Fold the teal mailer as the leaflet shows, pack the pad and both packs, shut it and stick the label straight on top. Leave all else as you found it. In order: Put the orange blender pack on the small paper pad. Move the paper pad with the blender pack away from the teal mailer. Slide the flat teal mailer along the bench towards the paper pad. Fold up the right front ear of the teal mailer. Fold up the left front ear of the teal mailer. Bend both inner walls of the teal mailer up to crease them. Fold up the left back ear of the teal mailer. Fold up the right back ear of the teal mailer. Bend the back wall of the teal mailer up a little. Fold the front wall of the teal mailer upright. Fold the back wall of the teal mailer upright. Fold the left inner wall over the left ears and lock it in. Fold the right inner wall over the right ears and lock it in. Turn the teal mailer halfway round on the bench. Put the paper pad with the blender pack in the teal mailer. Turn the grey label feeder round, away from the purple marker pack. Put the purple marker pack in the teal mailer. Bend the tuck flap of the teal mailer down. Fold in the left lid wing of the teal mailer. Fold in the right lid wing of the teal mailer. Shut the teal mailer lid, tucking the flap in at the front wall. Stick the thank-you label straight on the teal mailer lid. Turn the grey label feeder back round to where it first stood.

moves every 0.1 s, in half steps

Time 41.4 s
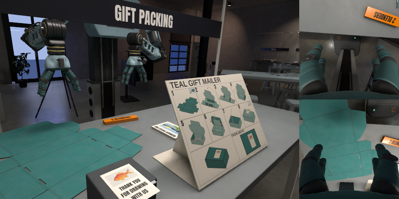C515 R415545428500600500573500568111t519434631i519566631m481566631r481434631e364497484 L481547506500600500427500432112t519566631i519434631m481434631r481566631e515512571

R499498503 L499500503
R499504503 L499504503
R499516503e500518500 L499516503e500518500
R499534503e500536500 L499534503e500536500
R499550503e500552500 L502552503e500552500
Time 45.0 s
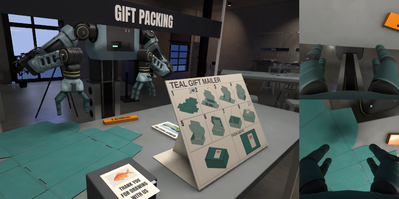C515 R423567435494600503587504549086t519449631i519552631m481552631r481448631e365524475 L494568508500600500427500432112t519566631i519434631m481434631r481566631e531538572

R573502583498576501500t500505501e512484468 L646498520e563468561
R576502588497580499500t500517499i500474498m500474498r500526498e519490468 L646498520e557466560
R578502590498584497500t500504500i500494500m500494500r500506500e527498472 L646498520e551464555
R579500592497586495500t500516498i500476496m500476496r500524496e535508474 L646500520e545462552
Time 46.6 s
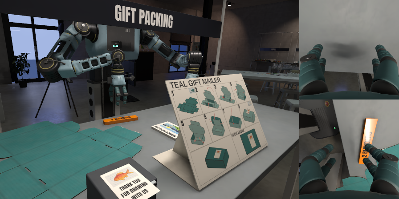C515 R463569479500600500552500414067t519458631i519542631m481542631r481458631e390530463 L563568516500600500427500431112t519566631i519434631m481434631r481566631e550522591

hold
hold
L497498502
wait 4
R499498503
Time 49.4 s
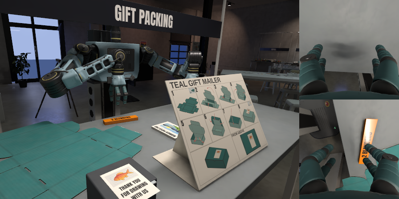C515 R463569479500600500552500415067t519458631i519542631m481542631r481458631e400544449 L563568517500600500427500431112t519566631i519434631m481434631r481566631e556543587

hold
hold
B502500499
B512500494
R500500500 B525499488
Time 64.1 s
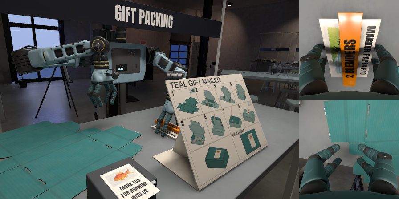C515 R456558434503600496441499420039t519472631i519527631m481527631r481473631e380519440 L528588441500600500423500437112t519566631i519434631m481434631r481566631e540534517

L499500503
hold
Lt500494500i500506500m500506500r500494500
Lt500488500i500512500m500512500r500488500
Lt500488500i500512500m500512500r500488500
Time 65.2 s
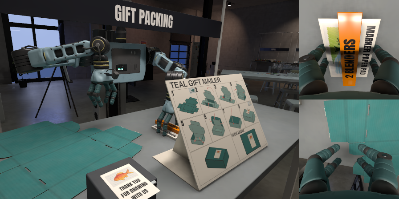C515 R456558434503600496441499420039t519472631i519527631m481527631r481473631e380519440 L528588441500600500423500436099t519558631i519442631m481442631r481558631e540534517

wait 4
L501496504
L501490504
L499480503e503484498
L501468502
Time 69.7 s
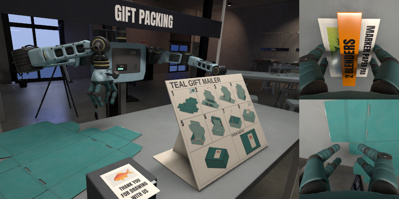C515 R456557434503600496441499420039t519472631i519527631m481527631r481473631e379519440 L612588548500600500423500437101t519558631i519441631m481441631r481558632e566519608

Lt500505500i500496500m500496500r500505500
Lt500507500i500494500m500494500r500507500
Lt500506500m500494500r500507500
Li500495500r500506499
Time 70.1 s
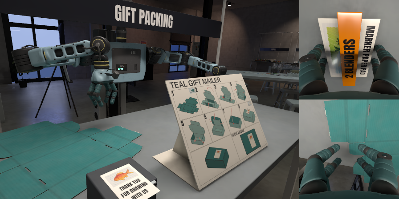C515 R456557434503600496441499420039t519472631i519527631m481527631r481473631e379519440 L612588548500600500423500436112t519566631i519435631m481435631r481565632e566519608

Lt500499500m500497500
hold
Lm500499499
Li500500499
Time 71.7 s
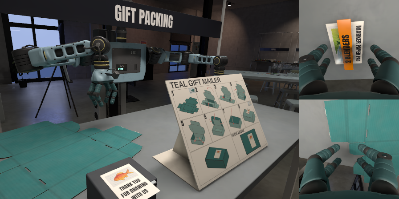C515 R456557434503600496441499420039t519472631i519527631m481527631r481473631e379519440 L611573545502600502416502446091t519553631i519446631m481447631r481553631e566517608

L463498434501574480500t500488500i500512500m500512500r500488500
L451498424495590472500t500488500i500512500m500513500r500488500
L442498418491600465500t500489500i500512500m500512500r500488500
L435498411490608461500t500489500i500512500m500512500r500488500
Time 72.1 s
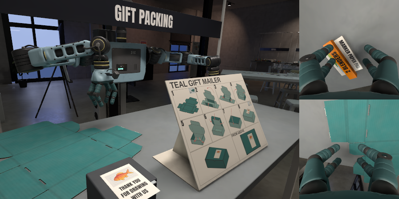C515 R456557434503600496441499420039t519472631i519527631m481527631r481473631e379519440 L603573532518598495402518496064t519539631i519459631m481460631r481540631e567519606

L432498406491612458500t500488500i500512500m500512500r500488500
L431500402493614454500t500488500i500512500m500512500r500488500
L431500397495612450500t500498500i500503500m500503500r500497500
L430500395499610445500t500492498i500513497m500513497r500487497
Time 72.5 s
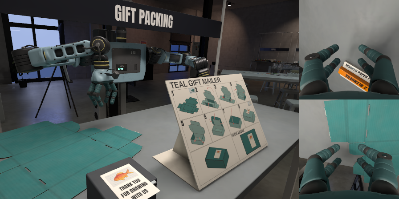C515 R456557434503600496441499420039t519472631i519527631m481527631r481473631e380519440 L594573516533592477422540548042t519528631i519470631m481471631r481530631e567520605

L428500394504608442500t500498500i500502500m500502500r500497500e516526463
L430498395508606437500t500490498i500513497m500513497r500487497e516532453
L430498395510602433500t500500501i500500501m500499501r500501501e516536441
L430500395514598428500t500494498i500509498m500509498r500491498
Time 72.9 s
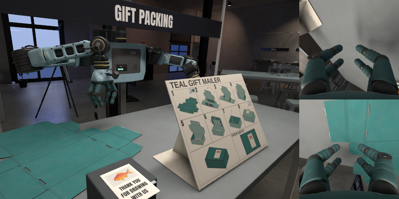C515 R456557434503600496441499420039t519472631i519527631m481527631r481473631e380519440 L581572495543577453493555583028t519523631i519478630m481478630r481521630e570526598

L432500396518594423500t500503501i500497502m500496502r500504502
L432500396522588418500i500497501m500496501r500504501
L435500397526582413500
L435500397528576409500
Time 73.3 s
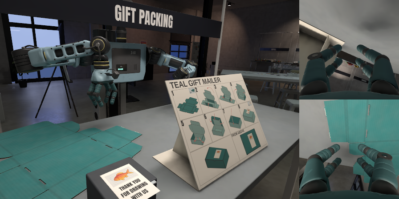C515 R456557434503600496441499420039t519472631i519527631m481527631r481473631e380519440 L571572479548564440551535578032t519524631i519476631m481476631r481524631e572534584

L436500398529570403500e496528394
L437502403529564401500e491516390
L438502404530558398500
L441502405532552397500
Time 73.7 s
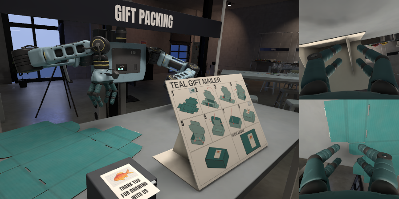C515 R456557434503600496441499420039t519472631i519527631m481527631r481473631e379519440 L559572459554543428584474548033t519525631i519476631m481475631r481525631e570538565

L442502407532546397500
L444502410532540397500
L447500415529534396500e459488393
L450500418527528397500e455482398
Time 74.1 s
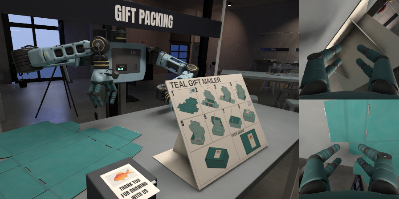C515 R456558434503600496441499420038t519472631i519527631m481527631r481473631e379519440 L550572445556525421564427523033t519525631i519475631m481475631r481525631e565538546

L455500422527526400500
L457502425526522403500
L461502432523518409500
L474500455514512435500
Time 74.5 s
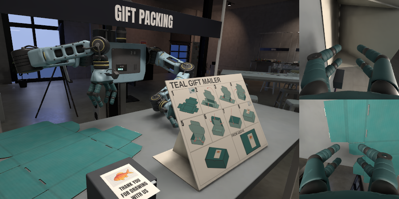C515 R456558433503600496441499420038t519472631i519527631m481527631r481473631e379519440 L542572431553505416514401503033t519525631i519475631m481475631r481525631e556535531

hold
L499498496
hold
hold
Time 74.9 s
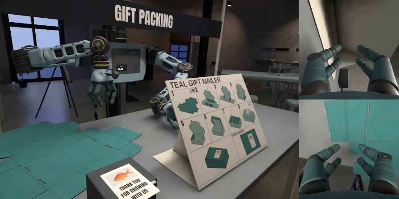C515 R456558434503600496441499420038t519472631i519527631m481527631r481473631e380519440 L541572428551500414500400500033t519525631i519475631m481475631r481525631e553535528

hold
L501498502500500500500
B497500497
L502498503 B487501487
B472503474
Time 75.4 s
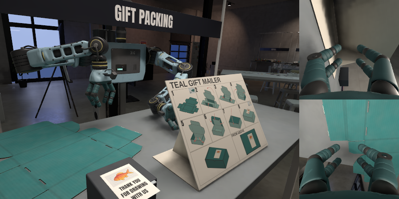C515 R452558435503600496439499421038t519472631i519527631m481527631r481473631e377519443 L537573428549500413500400500033t519525631i519475631m481475631r481525631e552535528

B458506460
B447508450
B440509443
B436509440
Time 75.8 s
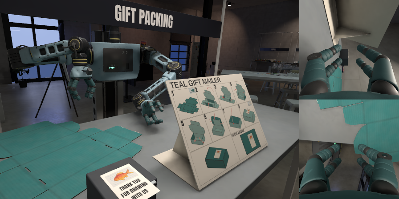C515 R424557457503600495428499431038t519472631i519527631m481527631r481473631e353519471 L507571437536499407500400500033t519525631i519475631m481475631r481525631e539534532

B438509440
B443508445
B451507453
B462505464
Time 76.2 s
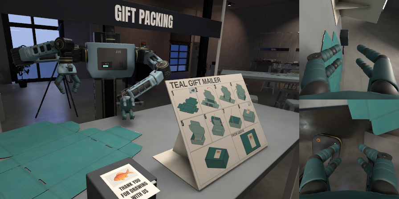C515 R399557481502600495418499442039t519472631i519527631m481527631r481473631e330519507 L478571450522499402500400500033t519525631i519475631m481475631r481525631e523535539

B477503477
B490500489
B494495488
B488487474
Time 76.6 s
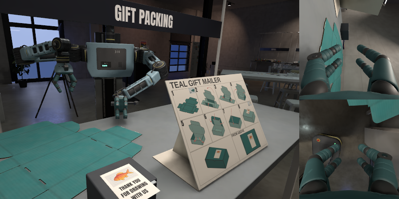C515 R393558486502600495416499445039t519472631i519527631m481527631r481473631e324519519 L471572452519500402500400500033t519525631i519475631m481475631r481525631e517535541

B479480455
B471474441
B466471432
B463469428
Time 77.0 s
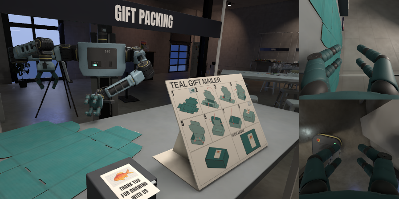C515 R364557500501600495409499458039t519472631i519527631m481527631r481473631e300519543 L436571454503499400500400501033t519525631i519475631m481475631r481525631e496534535

B464470430
B468473436
B474478447
B482484461
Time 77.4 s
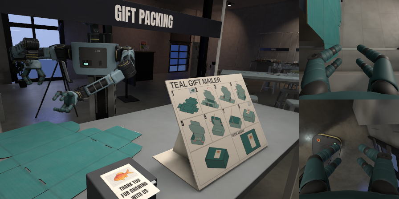C515 R330558525500600495403499477039t519472631i519527631m481527631r481473631e278519576 L391572466484500401500400501033t519525631i519475631m481475631r481525631e468535533

B490491479
hold
hold
hold
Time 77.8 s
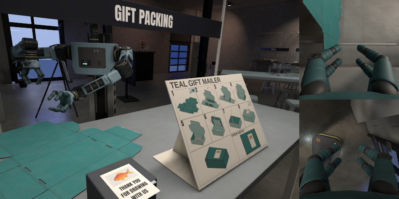C515 R327558527500600495402499479039t519472631i519527631m481527631r481473631e275520583 L387572467481500402500400500033t519525631i519475631m481475631r481525631e463535533

hold
hold
hold
hold
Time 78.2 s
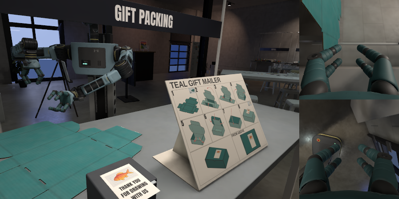C515 R327558528500600495402499479039t519472631i519527631m481527631r481473631e274519583 L387572467481500402500400500033t519525631i519475631m481475631r481525631e463535533

hold
hold
hold
L501514502500502500500
L502532499500504500500
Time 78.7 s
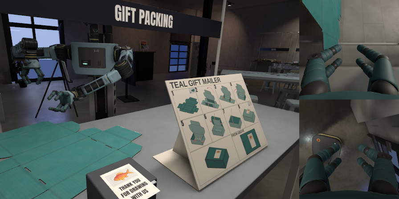C515 R327558528500600495402499479039t519472631i519527631m481527631r481473631e274519583 L387572467481500402500400500033t519525631i519475631m481475631r481525631e463535533

L502562492500506500500
L499580481
L495580467500504500500
L493566457
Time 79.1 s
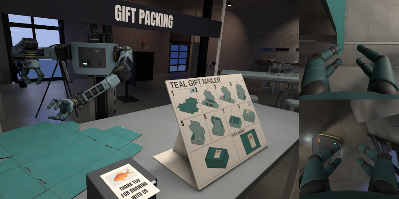C515 R327558528500600495402499479039t519472631i519527631m481527631r481473631e274519583 L387582465479499402500400501033t519525631i519475631m481475631r481525631e459541535

L490540449
L490520446
L490506446
L490500453
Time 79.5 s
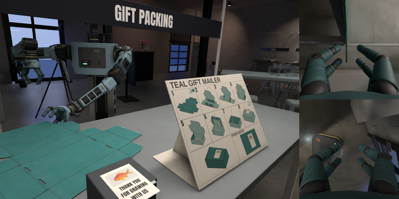C515 R327558528500600495402499479039t519472631i519527631m481527631r481473631e274519583 L384590455478499402500400501033t519525631i519475631m481475631r481525631e451545537

L493498464t500494498i500508498m500508498r500491498
L496496476t500498500i500502500m500503500r500498500
L499496488t500492498i500511497m500511497r500488497
Lt500501501i500499501m500499501r500501501
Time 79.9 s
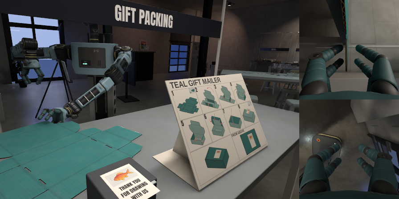C515 R327558528500600495402499479039t519472631i519527631m481527631r481473631e274519583 L383590449478499402500400501026t519521630i519479630m481479630r481521630e447546538

Lr500503501
Lt500498501i500501502m500501502r500498502
Lr500497501
Lt500495500i500505500m500504500r500495500
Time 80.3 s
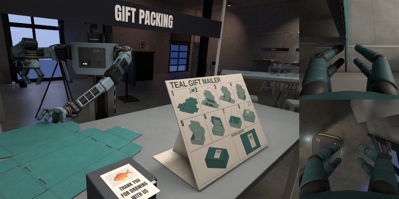C515 R327558528500600495402499479039t519472631i519527631m481527631r481473631e274519583 L383589449478500402500400500022t519520631i519481631m481481631r481519631e447546538

L503498501t500495500i500505500m500505500r500494500
Lt500495500i500505500m500505500r500494500
Lt500495500i500505500m500505500r500495500
Lt500495500i500506500m500505500r500494500
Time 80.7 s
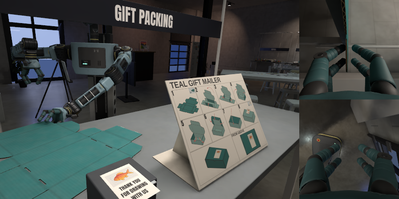C515 R327558528500600495402499479039t519472631i519527631m481527631r481473631e274519583 L383590449478500402500400500010t519513631i519487631m481487631r481512631e447546538

Lt500495500i500506500m500505500r500494500
Lt500495500i500503500m500505500r500494500
Lt500495500i500499500m500505500r500495500
Lt500498500i500502499m500501500r500498499
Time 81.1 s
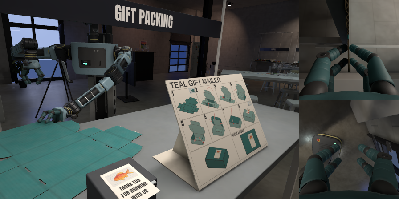C515 R327558528500600495402499479039t519472631i519527631m481527631r481473631e274519583 L383589449478500402500400500001t519507631i519489632m481491632r481507632e447546538

Lt500494496i500515493m500512494r500487493
Lt500487492i500526486m500524486r500477486
Lt500482488i500532479m500531479r500470479
Lt500483490i500530481m500529481
Lr500471480
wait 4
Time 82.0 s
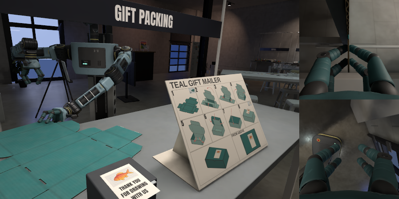C515 R327558528500600495402499479039t519472631i519527631m481527631r481473631e274519583 L383590449478500402500400500000t519505629i519492631m481493630r481505631e447546538

L506498513500502500500
L510498522
L515498533500502500500e529488490
L520498540500502500500
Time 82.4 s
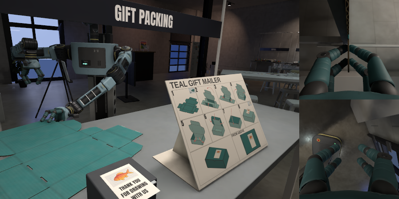C515 R327558528500600495402499479039t519472631i519527631m481527631r481473631e274519583 L384590452477500403500400500000t519505629i519492631m481493630r481505631e450545537

L525498548500502500500
L529498558500504500500
L537498569500504500500
L545498581498506501500
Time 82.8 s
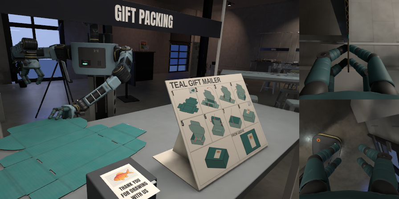C515 R327558528500600495402499479039t519472631i519527631m481527631r481473631e274519583 L389590463474501403500400499000t519505629i519492631m481493630r481505631e459542536

L554498594498506501500
L563498605497508499500e579488507
L575500616498508501500e590492516
L585500623498510501500e604504533
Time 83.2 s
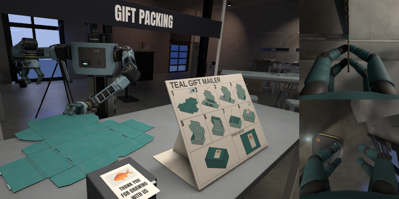C515 R327558528500600495402499479039t519472631i519527631m481527631r481473631e274519583 L400590481470501405500400499000t519505629i519492631m481493630r481505631e473540537

L595500631498510501500e623518557
L605498634498510501500e633522579
L612500637498510501500e637518600
L619500637498510501500e639510624
